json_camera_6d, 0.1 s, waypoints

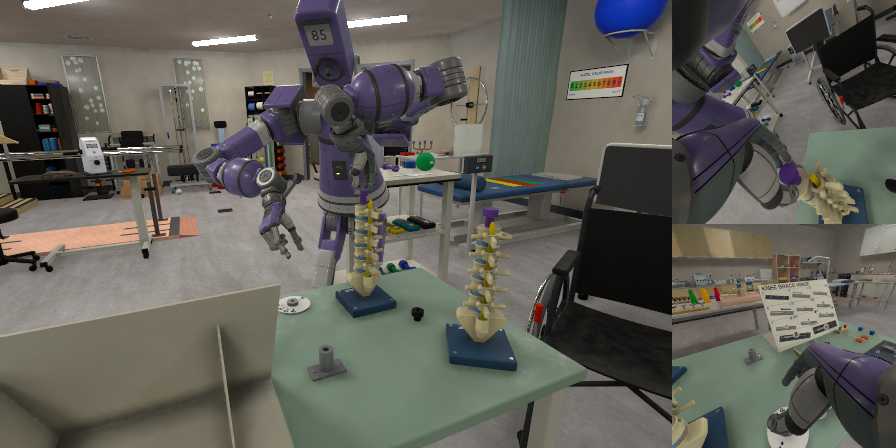R -111 66 928, 54 84 -1, -42 26 -87, 28, tips 15 17 125, 15 76 125, 6 43 74, -10 40 66. L 65 -85 885, 2 96 28, -51 25 -82, 33, tips 15 -23 124, 23 -71 125, 6 -71 125, -10 -40 65. Base. Camera 473, -2 -96 -28
{"right": {"position": [-0.111, 0.066, 0.928], "rotation": [0.729, -0.470, -0.497, -0.421, 0.263, -0.868], "gripper": 0.028, "thumb": [0.015, 0.017, 0.125], "index": [0.015, 0.076, 0.125], "middle": [0.006, 0.043, 0.074], "ring": [-0.010, 0.040, 0.066]}, "left": {"position": [0.065, -0.085, 0.885], "rotation": [0.861, 0.125, -0.493, -0.508, 0.249, -0.825], "gripper": 0.033, "thumb": [0.015, -0.023, 0.124], "index": [0.023, -0.071, 0.125], "middle": [0.006, -0.071, 0.125], "ring": [-0.010, -0.040, 0.065]}, "base": [0.000, 0.000, 0.000]}

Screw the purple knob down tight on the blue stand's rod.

{"right": {"position": [-0.110, 0.067, 0.928], "rotation": [0.730, -0.470, -0.497, -0.421, 0.263, -0.868], "gripper": 0.029, "thumb": [0.015, 0.016, 0.125], "index": [0.015, 0.076, 0.125], "middle": [0.006, 0.043, 0.074], "ring": [-0.010, 0.041, 0.066]}, "left": {"position": [0.066, -0.085, 0.885], "rotation": [0.994, 0.009, -0.107, -0.105, 0.277, -0.955], "gripper": 0.033, "thumb": [0.016, -0.023, 0.124], "index": [0.023, -0.071, 0.125], "middle": [0.006, -0.071, 0.125], "ring": [-0.010, -0.040, 0.066]}, "base": [0.000, 0.000, 0.000]}
